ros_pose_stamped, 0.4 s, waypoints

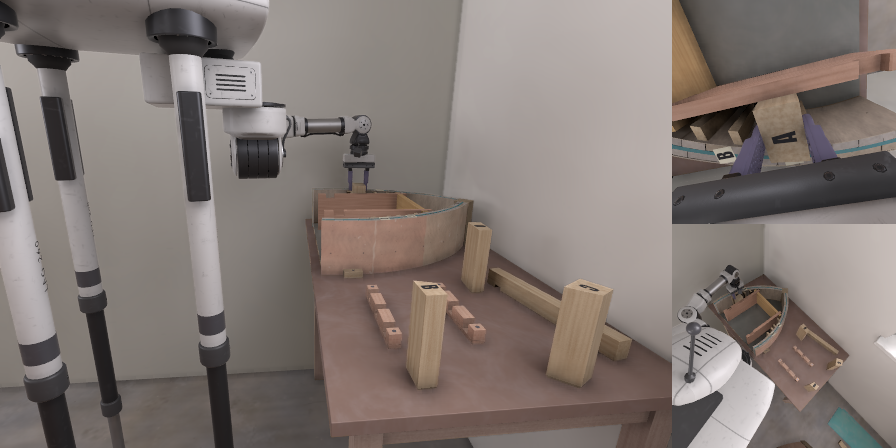R 666 375 165, 0 0 -100, -97 26 0, 44. Base. Camera 110 -807 386, 36 89 -27, 93 -37 2
pose: {position: {x: 0.6665, y: 0.3746, z: 0.1652}, orientation: {x: 0.609, y: -0.793, z: 0.001, w: 0.001}}
gripper: {position: 0.0441}
base: {forward: 0.0000, left: 0.0000, turn_left: 0.000}

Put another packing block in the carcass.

pose: {position: {x: 0.6666, y: 0.3744, z: 0.1650}, orientation: {x: 0.609, y: -0.793, z: 0.001, w: 0.001}}
gripper: {position: 0.0611}
base: {forward: -0.0002, left: 0.0000, turn_left: 0.000}
